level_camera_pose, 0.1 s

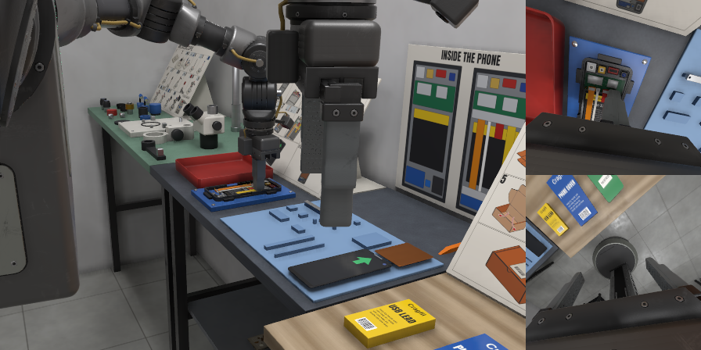R 48 127 385, 0 100 0, 4 0 -100, 110. L -5 378 1116, 0 100 1, 46 1 -89, 0. Base. Camera 1188, 0 30 95, 100 -1 0
R512532346500600500504500400110 L499594529500600501546501411000 B500500500

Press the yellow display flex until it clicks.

R513532347500600500504500400110 L499598529500600500546500411000
